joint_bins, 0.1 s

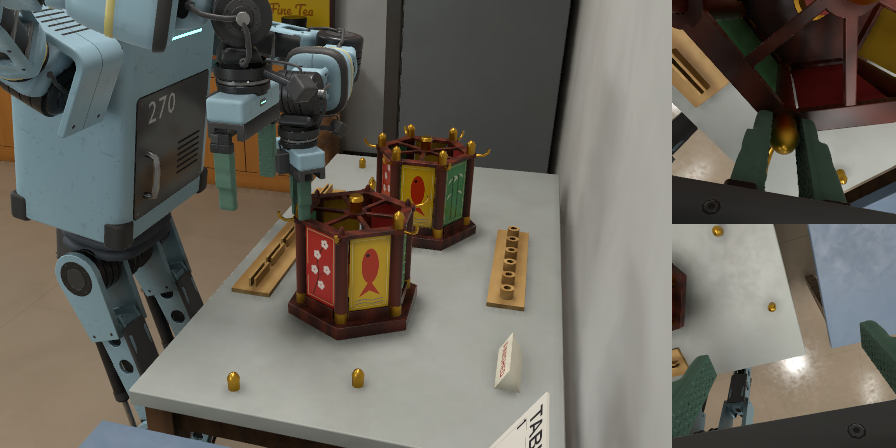R joints -18 128 27 105 121 -77 29, 411 -380 371, 0 0 -100, 0 -100 0, 110. L joints 93 -1 -89 90 83 -90 133, 372 -90 208, 1 0 -100, 68 -74 1, 19. Torso joints 509. Base. Camera 765 -1131 690, -27 87 -42, 95 30 0

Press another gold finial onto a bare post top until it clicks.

128 128 128 128 128 128 128 255 129 128 129 128 129 127 129 0 128 128 128 128
